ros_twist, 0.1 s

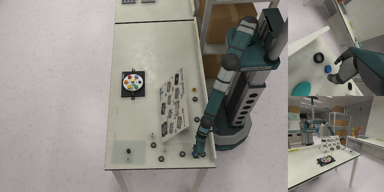R 408 585 935, 33 -4 -94, 12 99 0, 24, tips 15 19 124, 15 74 125, 6 43 74. Base. Camera 649 1154 2565, 3 -52 -85, -100 4 -6

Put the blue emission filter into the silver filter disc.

twist: {linear: {x: -0.005, y: -0.001, z: -0.052}, angular: {x: -0.02, y: 0.03, z: 0.01}}
gripper: {position: 0.024}
thumb: {thumb_x: 0.000, thumb_y: 0.000, thumb_z: 0.000}
index: {index_x: 0.000, index_y: 0.000, index_z: 0.000}
middle: {middle_x: 0.000, middle_y: 0.000, middle_z: 0.000}
cmd_vel: {linear: {x: 0.000, y: 0.000}, angular: {z: 0.00}}
